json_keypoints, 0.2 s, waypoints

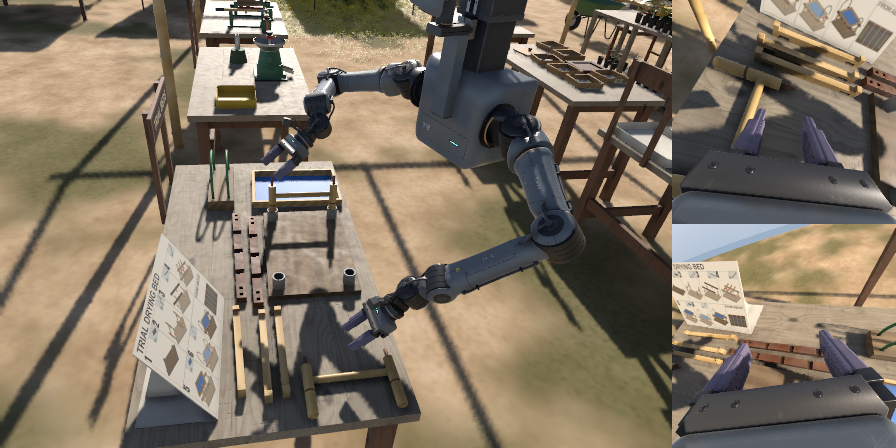R 545 -260 321, 82 0 -57, 0 -100 0, 94. L 560 310 107, 67 -25 -70, -23 -97 12, 50. Base. Camera 1066 1016 1079, -43 -70 -58, -87 48 6
{"right": {"points": [446.2, -260.2, 389.5, 544.5, -203.1, 320.8, 544.6, -317.1, 320.8]}, "left": {"points": [479.0, 339.6, 190.1, 551.7, 275.9, 110.9, 567.8, 343.6, 102.2]}, "base": [0.0, 0.0, 0.000]}

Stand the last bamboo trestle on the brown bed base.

{"right": {"points": [445.9, -260.1, 389.6, 544.1, -202.9, 320.9, 544.4, -316.9, 320.9]}, "left": {"points": [487.9, 392.3, 166.2, 557.9, 330.7, 82.9, 580.5, 397.1, 82.3]}, "base": [-0.2, -0.2, 0.000]}
